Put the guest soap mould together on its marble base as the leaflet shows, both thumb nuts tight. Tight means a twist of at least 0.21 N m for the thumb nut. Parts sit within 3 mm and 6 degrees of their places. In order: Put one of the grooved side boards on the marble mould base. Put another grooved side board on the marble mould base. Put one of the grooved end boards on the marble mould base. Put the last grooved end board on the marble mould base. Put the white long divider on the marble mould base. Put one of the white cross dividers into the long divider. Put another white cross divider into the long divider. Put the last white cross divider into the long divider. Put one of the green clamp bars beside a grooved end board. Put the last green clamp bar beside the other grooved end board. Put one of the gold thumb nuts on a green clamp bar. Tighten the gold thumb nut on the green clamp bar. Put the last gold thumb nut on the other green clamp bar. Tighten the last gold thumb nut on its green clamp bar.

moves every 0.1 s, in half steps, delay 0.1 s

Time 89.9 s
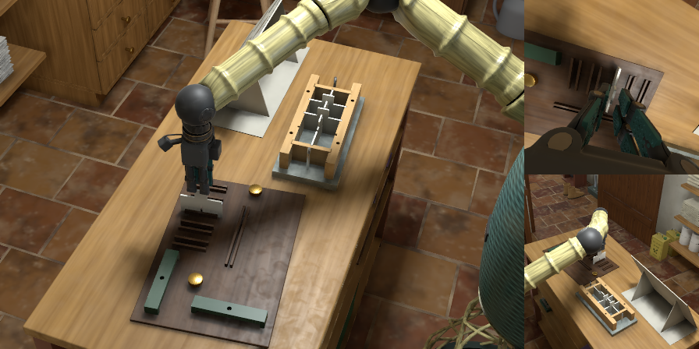C545 R473824563500600500522500598018e571732624

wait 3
R502498501
hold
R500500500
hold
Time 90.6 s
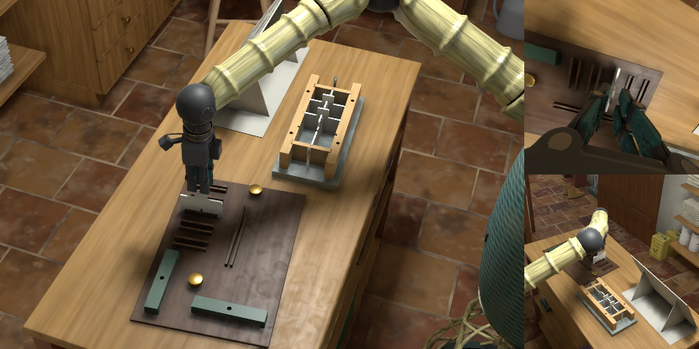C545 R473824563500600500522500598018e571732624

hold
R502510501500498500500
R502522501
R500532500
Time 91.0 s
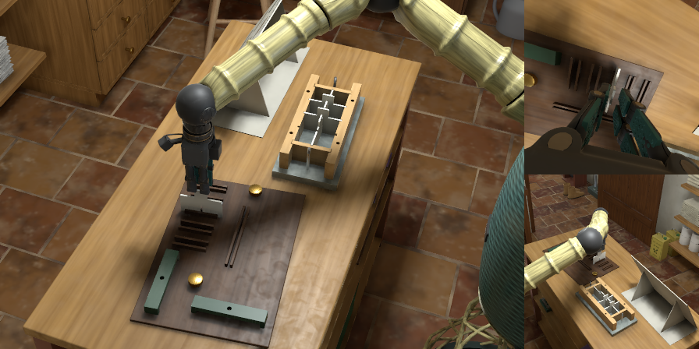C545 R473825563500600500522500598018e571732624

R500532500
R500526500
R500518500
hold
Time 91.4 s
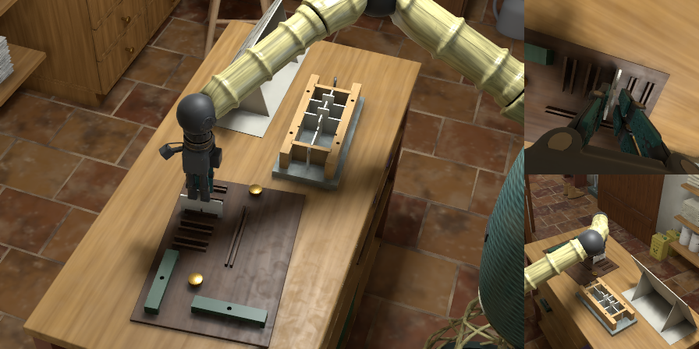C545 R473831563500600500521500598018e570735624

hold
hold
R503500499
hold
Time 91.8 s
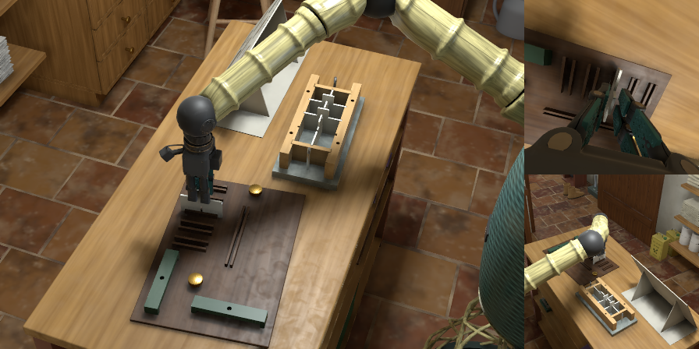C545 R473832563500600500521500598018e569736624

R500500500500500500482
hold
hold
hold
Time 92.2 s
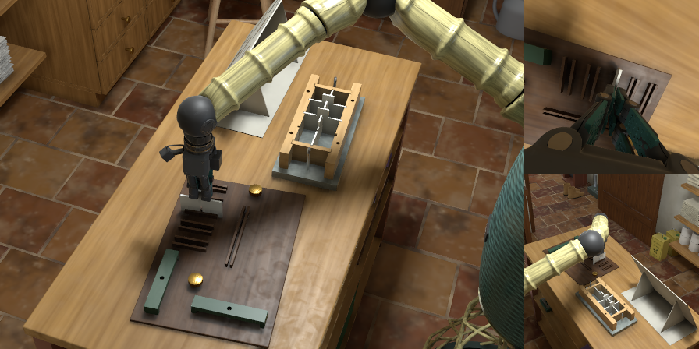C545 R473832563500600500521500598004e570736625

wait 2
R500474500
R502444501
R511410506
R524390515
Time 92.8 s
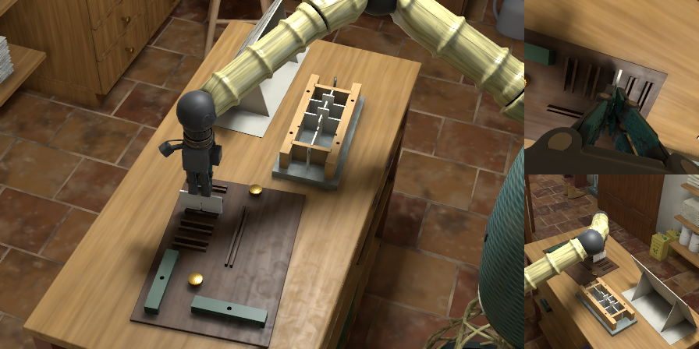C545 R473825563500600500521500598003e573731625

R547394534
R569414553501502498500
R587438567501504498500
R596458574
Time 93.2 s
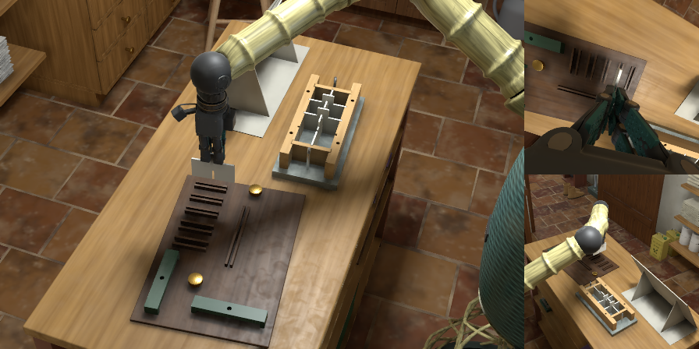C545 R485804572499600500522500597003e588719637

R602476577499504497500
R605488579499504497500
R605496579499504497500
R605500579501504498500
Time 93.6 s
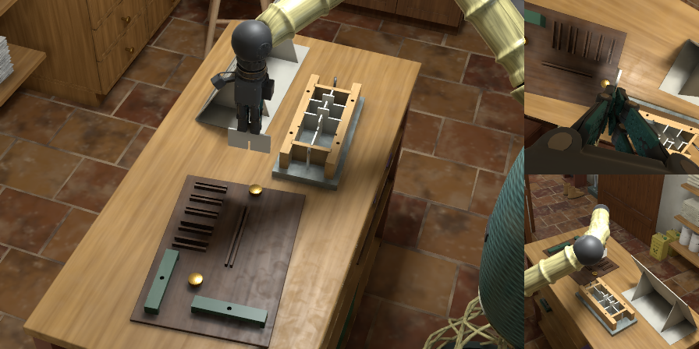C545 R503800587499600500525500597003e604716650

R604504581501504498500
R605508579501504498500
R603514578501504498500
R596520574501504498500
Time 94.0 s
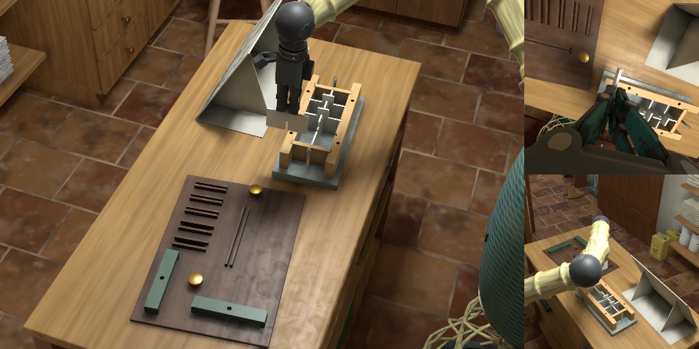C545 R526800605499600500528500596003e627717666

R577534560
R553548540499502497500
R526548519
R507538504
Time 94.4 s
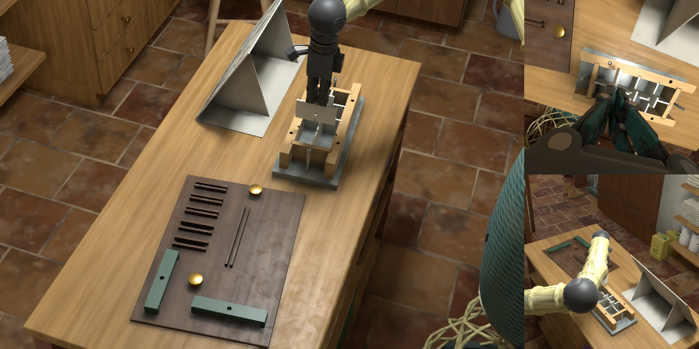C545 R542807618499600499530501596003e645724677

R501520498
hold
R500500500
hold
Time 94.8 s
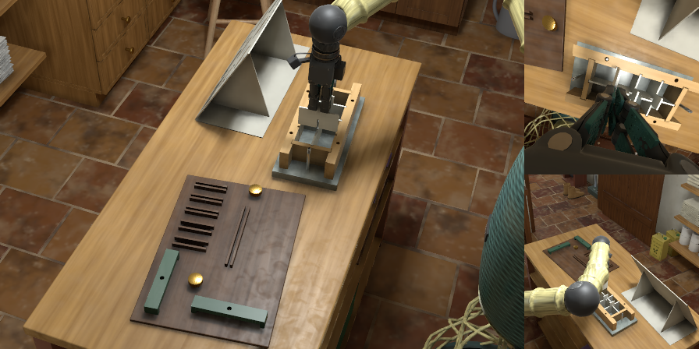C545 R543812619500600500530500595003e645726678

hold
hold
hold
R499498497
hold
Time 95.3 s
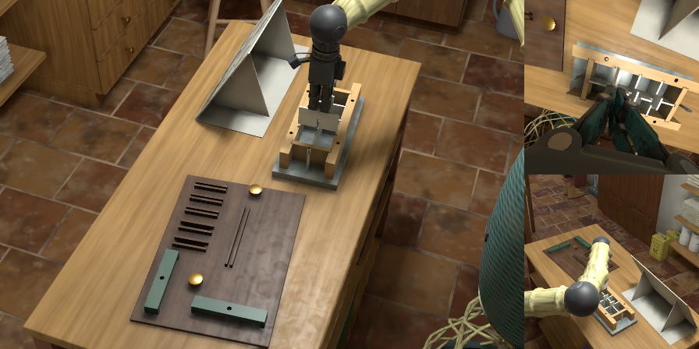C545 R543812619500600500530501595003e645726678

hold
R501500498
hold
R501502498
R500506500
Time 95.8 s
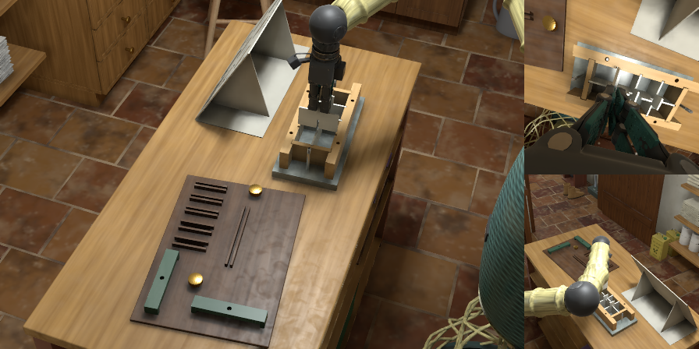C545 R543812619500600500530501595003e645726678

R500510500498500499500
R500512500
R501510498
R501510498
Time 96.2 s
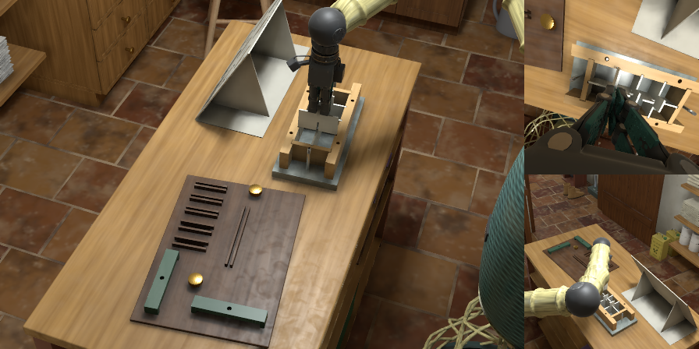C545 R543815619500600499530501595003e644727678

R501510498
R500512500e499512506
R500510500
R498510499
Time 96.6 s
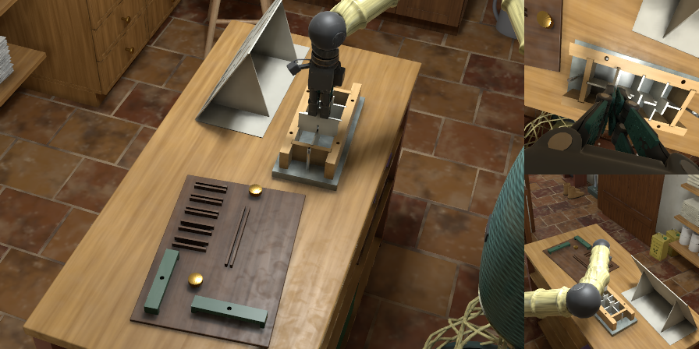C545 R543817619500600499530501595003e644729679

R499510497
R501512498
R501512498
R500510500499500502500
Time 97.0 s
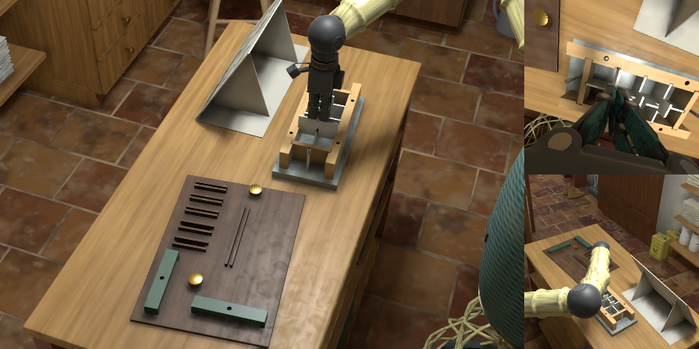C545 R543819619500600499530501595003e643729679

R498510499
R501510498
R501510498
R501510498
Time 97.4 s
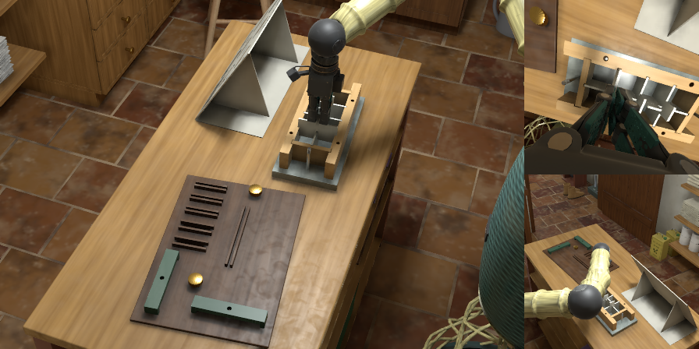C545 R543822619500600499530502595003e643730679

R499510497
R499510497
R499510497
R501512498
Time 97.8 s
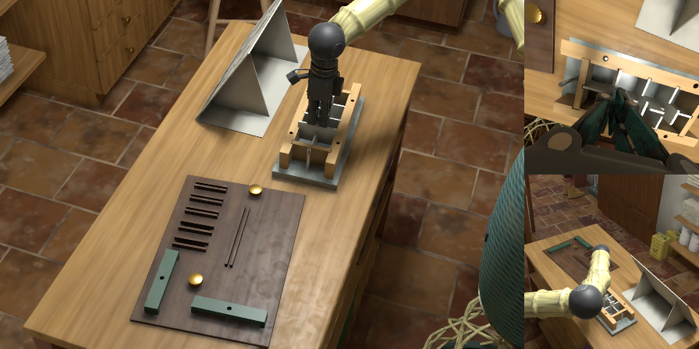C545 R543824619500600499530501595003e642731679

R501512498
R500512500
R500510500
R501510498
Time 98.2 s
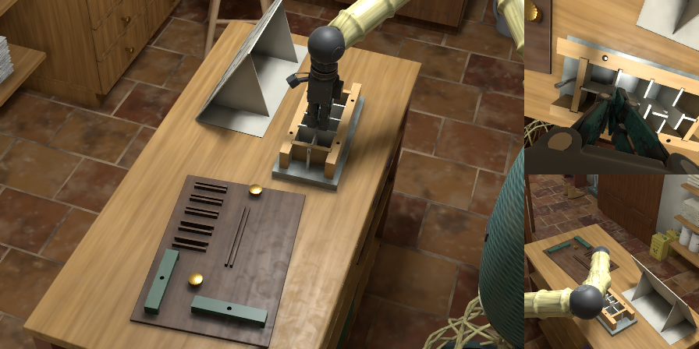C545 R543827619500600498530502595003e641732680

R499510497
R498512499
R498510499
hold
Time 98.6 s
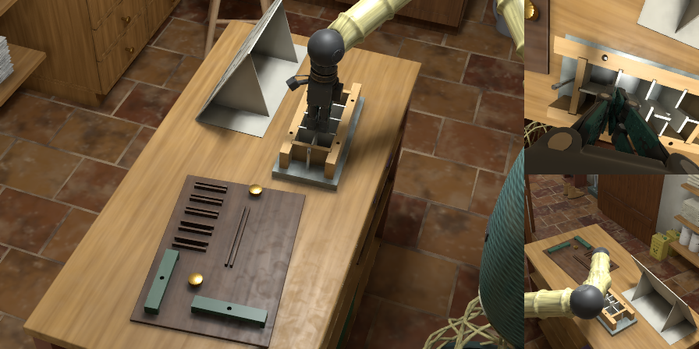C545 R543828619500600499530501595003e641732679

R500500500
hold
hold
hold
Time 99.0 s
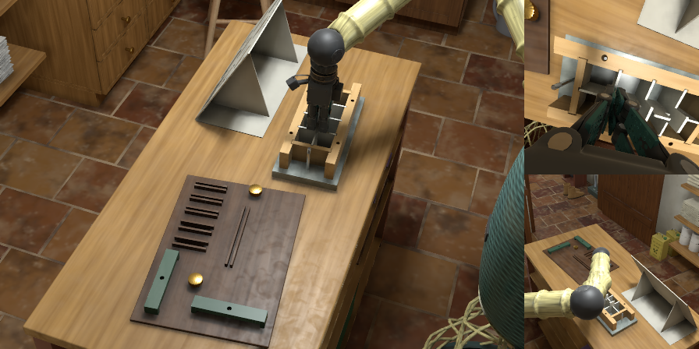C545 R543828619500600498530502595003e641732680

hold
hold
R498500499500500500510
R499502497500500500507
hold
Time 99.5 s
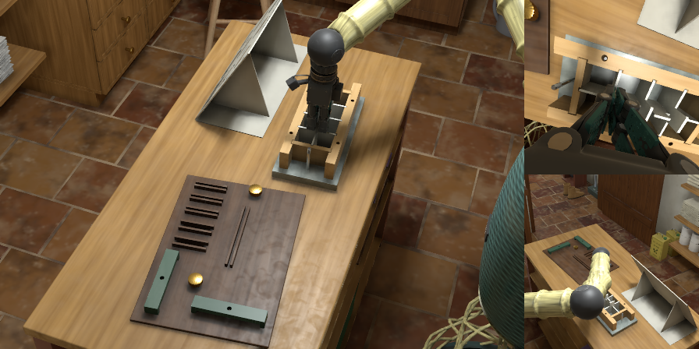C545 R543828619500600499530502595009e641732679

hold
R500498500
R500498500
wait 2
R501476498
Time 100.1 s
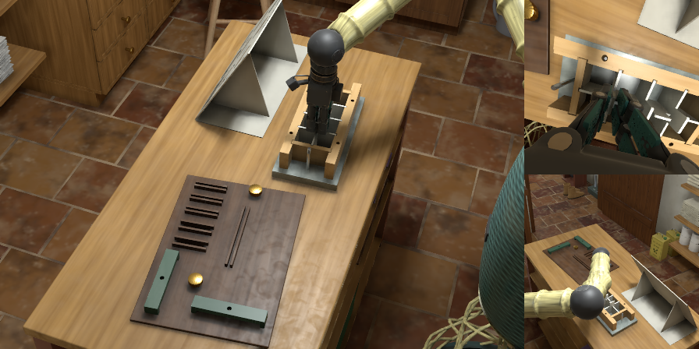C545 R543829619500600498530502595013e641732680

R496450495500498500500
R481434476500490500500
R460434451501480498531
R437450427503468499500
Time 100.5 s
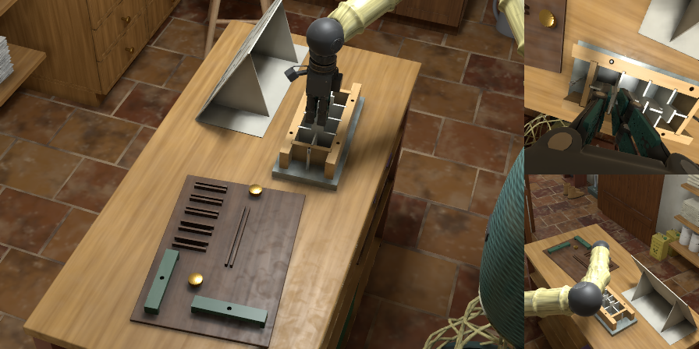C545 R541818615499600498525502597014e641729678

R425474412502460501500
R420488407500458500500
R420494407500458500500e396496444
R419498406500458500500e397504442
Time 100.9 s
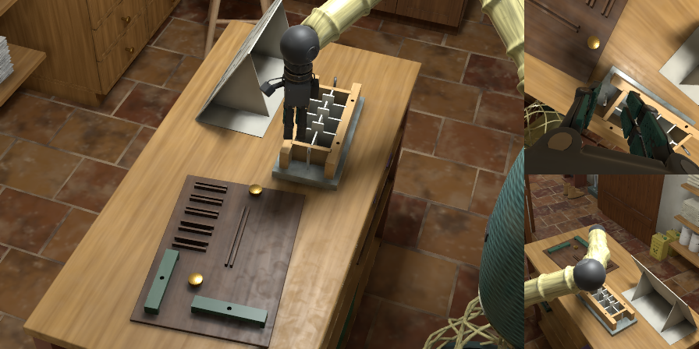C545 R525812597501600499496501600044e622722666

R418500404499458502500
R418502404499458502500
R418502404499458502500
R419500406499458502500
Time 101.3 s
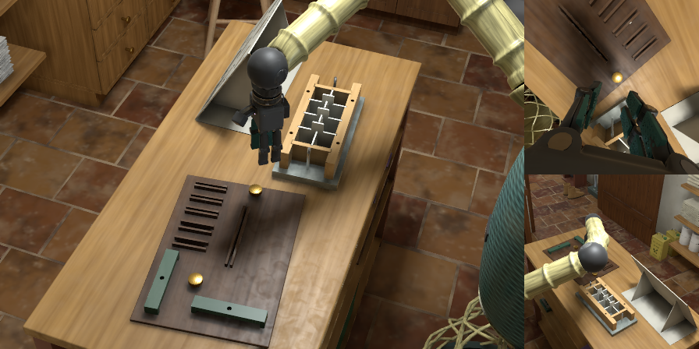C545 R506812573501600499462501592044e595724648

R419500406501458503500
R420502407501458503500
R419502406501456503500
R417502405499456502500
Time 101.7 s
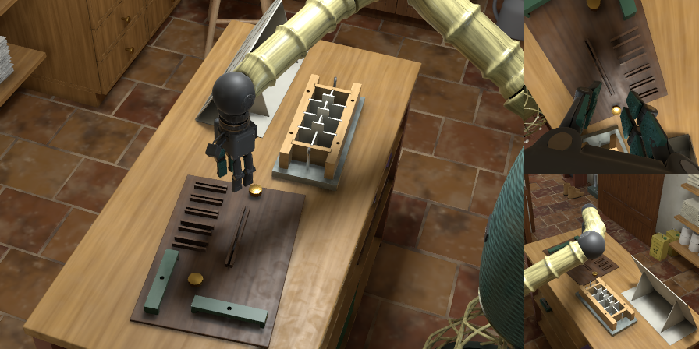C545 R488812552501600500434501575044e577728630

R418502408499458502500
R419506406501458503500
R419512406501458503500
R421526410501460503500
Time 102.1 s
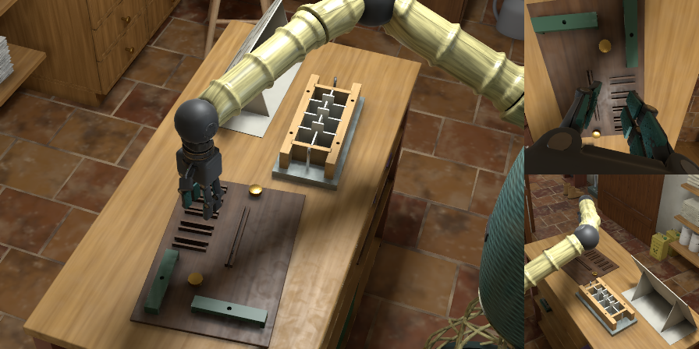C545 R474813534501600500416501554044e565734615

R424540414501460503500
R432560425501466503500
R443576437501472503500
R461582459501480503500
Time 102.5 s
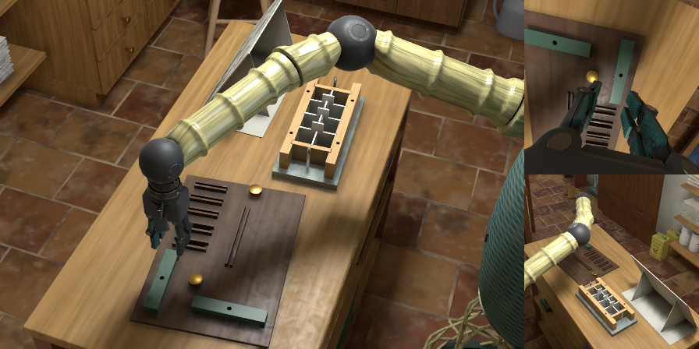C545 R458823516501600500404501529044e553747593

R479576480501488503500
R489558494
R496538500
R500518500499500502500
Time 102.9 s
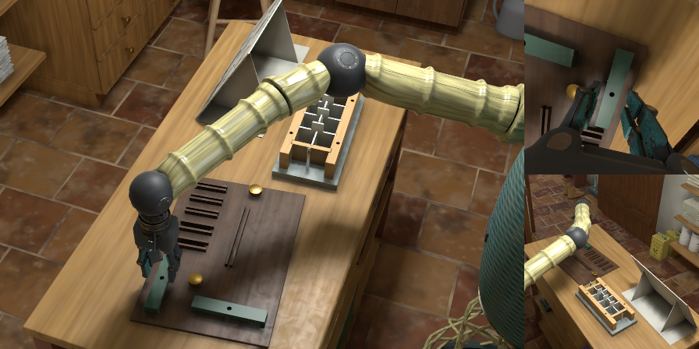C545 R454837511501600501402501522044e548758584

R502506501
hold
hold
hold
hold
